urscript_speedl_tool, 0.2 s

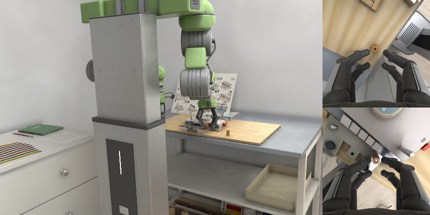R 222 438 1566, 0 100 -3, 100 0 9, 22, tips 19 -19 147, 18 19 146, -18 19 147, -18 -19 147. L -26 422 1694, 1 100 0, -10 0 -100, 29, tips 18 23 147, 18 -22 147, -18 -22 146, -18 22 147. Base. Camera 485, -1 21 98, 100 5 0

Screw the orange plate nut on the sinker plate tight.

speedl(in_tool([-0.001, 0.010, 0.004, -0.01, 0.11, -0.52]), a=5) # right
rq_move(210) # right
set_thumb([0.000, 0.000, 0.000]) # right
set_index([0.000, 0.000, 0.000]) # right
set_middle([0.000, 0.000, 0.000]) # right
set_ring([0.000, 0.000, 0.000]) # right
speedl(in_tool([0.000, 0.000, 0.000, 0.00, 0.00, 0.00]), a=5) # left
rq_move(195) # left
set_thumb([0.000, 0.000, 0.000]) # left
set_index([0.000, 0.000, 0.000]) # left
set_middle([0.000, 0.000, 0.000]) # left
set_ring([0.000, 0.000, 0.000]) # left
set_base([0.000, 0.000, 0.00])
